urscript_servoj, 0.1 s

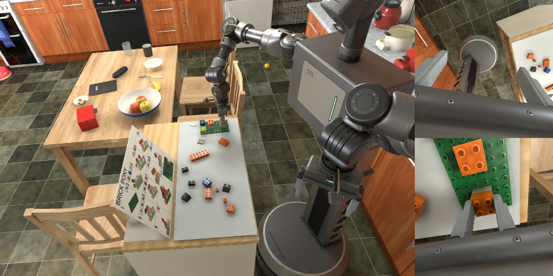R joints 78 77 -121 115 -51 -19 -43, 306 -488 54, 0 0 -100, -26 -97 0, 30. L joints 153 51 -121 135 -80 41 -153, 349 341 462, 0 0 -100, 64 -77 0, 110. Torso joints 885. Base. Camera 701 634 1078, -18 -70 -69, -94 33 -8
servoj([1.3610, 1.3417, -2.1056, 2.0069, -0.8945, -0.3353, -0.7482]) # right
rq_move(184) # right
servoj([2.6660, 0.8987, -2.1070, 2.3601, -1.3887, 0.7089, -2.6760]) # left
rq_move(0) # left
set_torso([0.885])
set_base([0.000, 0.000, 0.0000])

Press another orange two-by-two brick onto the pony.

servoj([1.3556, 1.3398, -2.1065, 2.0007, -0.8873, -0.3291, -0.7576]) # right
rq_move(252) # right
servoj([2.6657, 0.8922, -2.1056, 2.3544, -1.3885, 0.7123, -2.6764]) # left
set_torso([0.884])
set_base([0.000, 0.000, 0.0005])
